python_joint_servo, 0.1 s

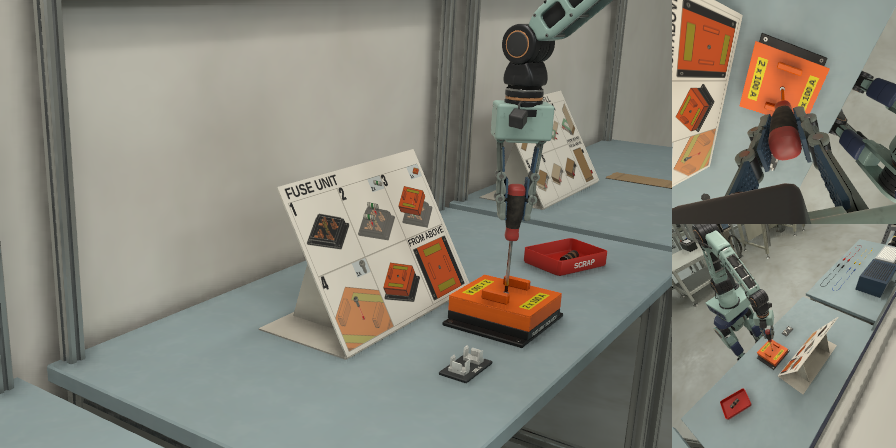R joints 16 18 7 113 -1 50 47, 450 -66 217, -1 3 -100, -82 -57 -1, 28. Torso joints 443. Base. Camera -148 1289 610, 56 -78 -29, -81 -59 2
arm.servo_j([0.282, 0.314, 0.128, 1.972, -0.021, 0.872, 0.823])
arm.gripper.move(0.028)
torso.move(0.443)
base.move(0.000, 0.000, 0.000)

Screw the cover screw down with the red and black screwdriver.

arm.servo_j([0.195, 0.310, 0.027, 1.988, 0.025, 0.845, 1.299])
arm.gripper.move(0.019)
